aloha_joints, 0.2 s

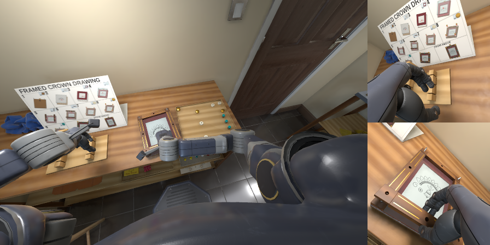R joints 21 38 -98 108 2 -89 75, 367 34 862, 0 0 -100, 99 15 0, 23, tips 15 28 125, 24 66 125, 6 66 126, -10 43 56, -22 42 51. L joints 83 95 -102 134 47 -76 91, 373 311 1000, 0 0 -100, -87 -50 0, 35, tips 15 -22 124, 24 -71 125, 7 -72 125, -10 -40 66, -21 -39 60. Torso joints 620. Base. Head -13 57. Camera 101 -14 1468, 53 -12 -84, -22 -97 0
[1.444, 1.650, -1.783, 2.345, 0.816, -1.319, 1.582, 0.36, 0.015, -0.022, 0.124, 0.024, -0.071, 0.125, 0.007, -0.072, 0.125, -0.010, -0.040, 0.066, -0.021, -0.039, 0.060, 0.361, 0.664, -1.705, 1.877, 0.036, -1.561, 1.301, 0.24, 0.015, 0.028, 0.125, 0.024, 0.066, 0.125, 0.006, 0.066, 0.126, -0.010, 0.043, 0.056, -0.022, 0.042, 0.051, 0.620, 0.000, 0.000, 0.000, -0.227, 1.000]

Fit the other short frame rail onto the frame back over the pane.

[1.444, 1.650, -1.783, 2.345, 0.816, -1.319, 1.582, 0.36, 0.015, -0.022, 0.124, 0.024, -0.071, 0.125, 0.007, -0.072, 0.125, -0.010, -0.040, 0.066, -0.021, -0.040, 0.059, 0.364, 0.660, -1.711, 1.871, 0.032, -1.555, 1.303, 0.08, 0.016, 0.045, 0.119, 0.023, 0.057, 0.123, 0.006, 0.056, 0.122, -0.010, 0.043, 0.056, -0.021, 0.041, 0.051, 0.620, 0.000, 0.000, 0.000, -0.225, 0.999]
